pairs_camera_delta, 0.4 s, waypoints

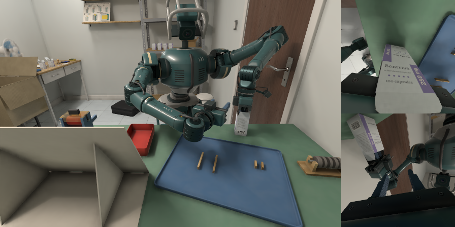R 193 -37 674, 58 -42 70, -81 -23 54, 52. L 302 40 745, -4 94 33, -29 31 -91, 2. Base. Camera 424, -3 -90 -44

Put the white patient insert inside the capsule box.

R: position x=+0 y=+0 z=+0 | L: position x=+0 y=-1 z=+1 grip=+8 | base forward=+0 left=+0 turn_left=+0.0
